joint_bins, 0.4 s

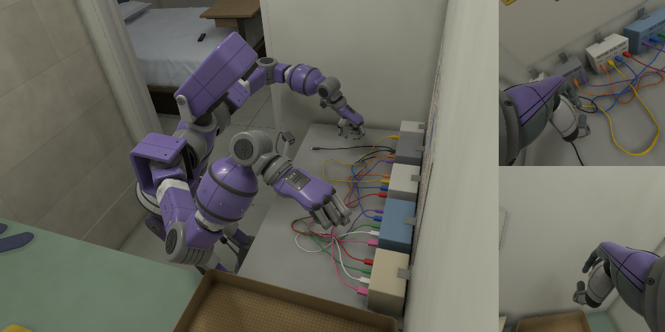R joints 114 52 -35 96 38 -96 45, 607 -368 447, 46 -6 -89, 78 -45 43, 10, tips 17 29 107, 18 65 108, 7 43 74, -10 41 66. L joints 73 85 -49 107 80 -52 26, 490 377 106, -6 -16 -98, -100 1 6, 9, tips 17 -30 107, 18 -65 108, 7 -44 74, -10 -40 66. Torso joints 400. Base. Camera 724 -865 1015, -39 68 -62, 91 38 -15

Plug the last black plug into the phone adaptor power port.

128 128 128 128 128 128 128 27 128 128 128 128 128 128 128 128 128 128 128 128 127 130 132 110 180 108 39 24 128 128 128 128 128 128 128 128 128 128 128 128 128 128 128 128
